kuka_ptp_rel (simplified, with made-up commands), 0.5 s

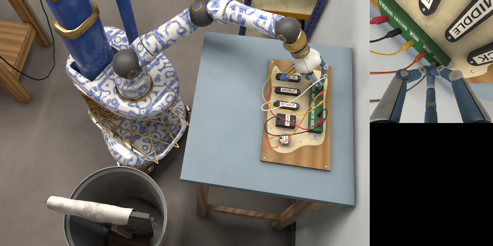R joints 115 -65 80 63 80 71 -131, 677 309 68, 62 11 -77, -51 81 -29, 1, tips 0 -10 146, 5 3 145, -9 3 146. Torso joints 300. Base. Camera 707 -436 1163, -26 29 -92, 80 60 -3

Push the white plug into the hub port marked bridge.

PTP_REL {A1 -0.25, A2 -0.38, A3 0.29, A4 0.48, A5 0.14, A6 -0.48, A7 -0.12}
GRIP(0.0)
